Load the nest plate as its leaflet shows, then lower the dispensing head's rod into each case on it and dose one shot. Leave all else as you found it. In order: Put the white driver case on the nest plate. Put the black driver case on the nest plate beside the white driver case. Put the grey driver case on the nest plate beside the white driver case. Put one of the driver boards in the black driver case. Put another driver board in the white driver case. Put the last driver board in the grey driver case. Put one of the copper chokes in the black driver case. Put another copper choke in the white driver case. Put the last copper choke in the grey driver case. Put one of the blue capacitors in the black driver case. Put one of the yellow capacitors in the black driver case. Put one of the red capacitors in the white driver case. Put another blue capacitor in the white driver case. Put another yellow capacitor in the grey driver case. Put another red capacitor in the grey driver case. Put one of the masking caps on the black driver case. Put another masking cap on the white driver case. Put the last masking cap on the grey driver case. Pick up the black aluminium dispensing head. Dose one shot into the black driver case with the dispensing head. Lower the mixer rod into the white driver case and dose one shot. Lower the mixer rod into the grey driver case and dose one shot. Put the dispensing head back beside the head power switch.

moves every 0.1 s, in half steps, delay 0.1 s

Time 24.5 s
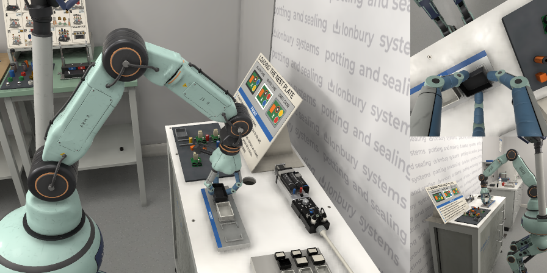C532 R512695499482598506571509570041t500471646i523513646m473516646e455582482

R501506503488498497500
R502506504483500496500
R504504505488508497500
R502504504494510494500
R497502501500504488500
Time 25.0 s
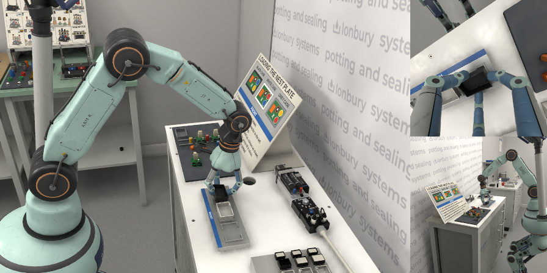C532 R513696500484599498574513566041t500471646i523513646m473516646e456582484

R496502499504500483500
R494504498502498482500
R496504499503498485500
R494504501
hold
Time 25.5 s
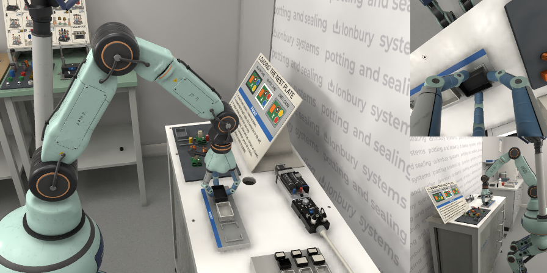C532 R512697500498600500575502566041t500471646i523513646m473516646e450578483

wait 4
Rt500503499i497499499m505496498
Rt500501500i499499500m502499500
Rt500499500i501500500m499501500
Rt500497500i503501500m497502500
Rt500495500i505502500m496502500
Rt500491500i510505500m492504500
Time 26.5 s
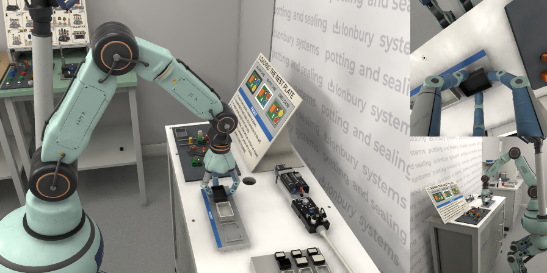C532 R512697500497600500575502566045t500469647i524514646m471518646e450578483

Rt500493500m496501500
hold
hold
hold
R500498500
R500482500
